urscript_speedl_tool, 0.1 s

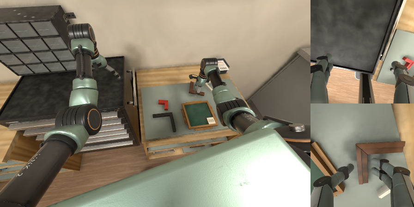R 297 685 558, 1 100 3, 26 -3 97, 36, tips 0 -27 145, 12 27 146, -12 27 146. L -268 474 456, 0 100 0, 95 0 31, 126, tips 0 75 145, 12 -74 147, -12 -74 147. Base. Camera 1556, 0 84 55, 100 0 0

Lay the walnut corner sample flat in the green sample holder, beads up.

speedl(in_tool([-0.002, 0.000, 0.044, 0.00, 0.00, 0.00]), a=5) # right
rq_move(201) # right
set_thumb([0.000, 0.056, -0.018]) # right
set_index([0.000, -0.048, -0.013]) # right
set_middle([0.000, -0.048, -0.013]) # right
speedl(in_tool([0.000, 0.000, 0.000, 0.00, 0.00, 0.00]), a=5) # left
rq_move(0) # left
set_thumb([0.000, 0.000, 0.000]) # left
set_index([0.000, 0.000, 0.000]) # left
set_middle([0.000, 0.000, 0.000]) # left
set_base([0.000, 0.000, 0.00])
